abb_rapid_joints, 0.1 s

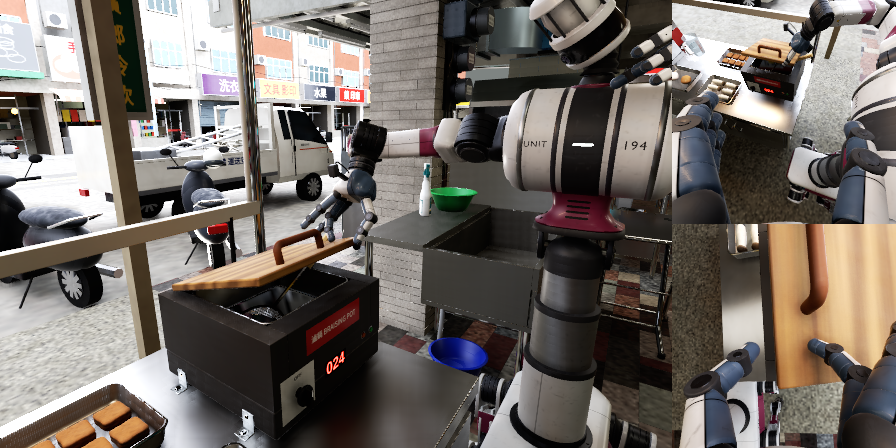R joints 129 99 56 136 73 70 -48, 421 -392 307, 52 7 -85, 0 -100 -9, 51, tips 0 -36 145, 23 102 130, 0 33 147, -23 101 131. L joints 142 65 93 137 134 51 -84, 282 67 611, 26 -78 -57, -96 -27 -8, 126, tips 0 76 145, 23 -74 147, 0 -74 147, -23 -74 147. Torso joints 335. Camera 1078 84 542, -77 -59 -25, -60 80 -2
T_ROB_R: MoveAbsJ [129.0,99.1,55.6,136.5,72.6,70.2,-47.6], vmax, fine, tool0;
T_ROB_R: g_MoveTo 50.9;
T_ROB_R: Set_thumb [0.0,-35.6,145.2];
T_ROB_R: Set_index [23.0,102.1,129.6];
T_ROB_R: Set_middle [0.0,33.0,146.7];
T_ROB_R: Set_ring [-23.0,100.9,130.8];
T_ROB_L: MoveAbsJ [142.2,65.4,93.1,137.3,133.8,50.7,-84.0], vmax, fine, tool0;
T_ROB_L: g_MoveTo 126.1;
T_ROB_L: Set_thumb [0.0,75.8,144.9];
T_ROB_L: Set_index [23.0,-74.1,146.5];
T_ROB_L: Set_middle [0.0,-74.1,146.5];
T_ROB_L: Set_ring [-23.0,-74.1,146.5];
Set_torso [334.7];

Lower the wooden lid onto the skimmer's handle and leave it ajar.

T_ROB_R: MoveAbsJ [128.4,98.6,54.8,136.8,71.0,69.7,-46.7], vmax, fine, tool0;
T_ROB_R: g_MoveTo 53.5;
T_ROB_R: Set_thumb [0.0,-35.8,145.2];
T_ROB_R: Set_index [23.0,101.4,130.0];
T_ROB_R: Set_middle [0.0,35.7,147.0];
T_ROB_R: Set_ring [-23.0,103.2,128.5];
T_ROB_L: MoveAbsJ [142.2,65.3,93.1,137.3,133.8,50.6,-84.0], vmax, fine, tool0;
